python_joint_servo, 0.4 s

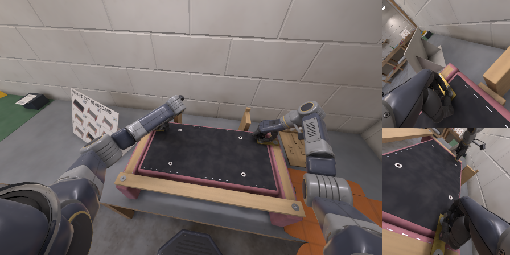R joints 27 58 -26 40 59 -95 -90, 592 -267 158, 0 0 -100, 14 99 0, 4, tips 18 32 105, 19 60 106, 7 43 70, -10 40 62, -21 39 56. L joints 24 60 -72 65 20 -104 106, 589 251 158, 0 0 -100, -25 -97 0, 9, tips 17 -29 106, 18 -62 108, 6 -44 74, -10 -40 66, -21 -39 60. Torso joints 698. Base. Camera 113 12 738, 66 10 -75, 16 -99 0
right.servo_j([0.478, 1.013, -0.451, 0.692, 1.029, -1.664, -1.565])
right.gripper.move(0.004)
right.move_thumb(0.018, 0.032, 0.105)
right.move_index(0.019, 0.060, 0.106)
right.move_middle(0.007, 0.043, 0.070)
right.move_ring(-0.010, 0.040, 0.062)
right.move_little(-0.021, 0.039, 0.056)
left.servo_j([0.420, 1.052, -1.252, 1.136, 0.352, -1.815, 1.847])
left.gripper.move(0.009)
left.move_thumb(0.017, -0.029, 0.106)
left.move_index(0.018, -0.062, 0.108)
left.move_middle(0.006, -0.044, 0.074)
left.move_ring(-0.010, -0.040, 0.066)
left.move_little(-0.021, -0.039, 0.060)
torso.move(0.698)
base.move(0.000, 0.000, 0.000)

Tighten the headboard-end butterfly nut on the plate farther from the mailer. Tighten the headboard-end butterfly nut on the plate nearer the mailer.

right.servo_j([0.552, 0.791, -0.415, 1.081, 0.861, -1.488, -1.027])
right.gripper.move(0.000)
right.move_thumb(0.018, 0.035, 0.104)
right.move_index(0.019, 0.056, 0.106)
right.move_middle(0.007, 0.043, 0.066)
right.move_ring(-0.010, 0.040, 0.059)
right.move_little(-0.021, 0.040, 0.053)
left.servo_j([0.615, 1.035, -1.383, 1.348, 0.362, -1.586, 1.517])
left.gripper.move(0.007)
left.move_thumb(0.018, -0.032, 0.106)
left.move_middle(0.006, -0.044, 0.075)
left.move_little(-0.020, -0.039, 0.060)
